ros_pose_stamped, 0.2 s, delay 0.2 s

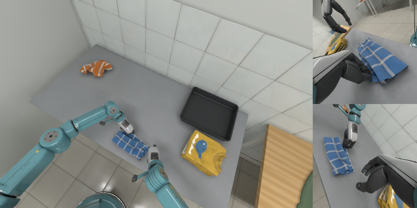R 562 -154 902, 0 0 -100, 91 42 0, 34, tips 15 22 124, 21 71 125, 4 72 125. L 640 50 803, 0 2 -100, 14 99 2, 0, tips 15 -36 125, 22 -49 125, 4 -48 124. Base. Camera 449 -173 1692, 45 15 -88, 45 -89 7
right_pose: {position: {x: 0.5622, y: -0.1543, z: 0.9023}, orientation: {x: 0.540, y: 0.842, z: -0.002, w: 0.001}}
right_gripper: {position: 0.0345}
right_thumb: {thumb_x: 0.0152, thumb_y: 0.0221, thumb_z: 0.1242}
right_index: {index_x: 0.0211, index_y: 0.0715, index_z: 0.1254}
right_middle: {middle_x: 0.0039, middle_y: 0.0716, middle_z: 0.1251}
left_pose: {position: {x: 0.6402, y: 0.0495, z: 0.8028}, orientation: {x: 0.070, y: 0.997, z: 0.010, w: 0.001}}
left_gripper: {position: 0.0000}
left_thumb: {thumb_x: 0.0152, thumb_y: -0.0356, thumb_z: 0.1253}
left_index: {index_x: 0.0221, index_y: -0.0486, index_z: 0.1251}
left_middle: {middle_x: 0.0041, middle_y: -0.0477, middle_z: 0.1242}
base: {forward: 0.0000, left: 0.0000, turn_left: 0.000}

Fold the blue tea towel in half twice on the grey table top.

right_pose: {position: {x: 0.5622, y: -0.1543, z: 0.9022}, orientation: {x: 0.540, y: 0.842, z: -0.002, w: 0.001}}
right_gripper: {position: 0.0343}
right_thumb: {thumb_x: 0.0151, thumb_y: 0.0215, thumb_z: 0.1243}
right_index: {index_x: 0.0212, index_y: 0.0712, index_z: 0.1253}
right_middle: {middle_x: 0.0039, middle_y: 0.0724, middle_z: 0.1251}
left_pose: {position: {x: 0.6482, y: 0.0562, z: 0.8518}, orientation: {x: 0.046, y: 0.999, z: 0.003, w: 0.000}}
left_thumb: {thumb_x: 0.0189, thumb_y: -0.0682, thumb_z: 0.1105}
left_index: {index_x: 0.0181, index_y: -0.0280, index_z: 0.1146}
left_middle: {middle_x: 0.0049, middle_y: -0.0404, middle_z: 0.1193}
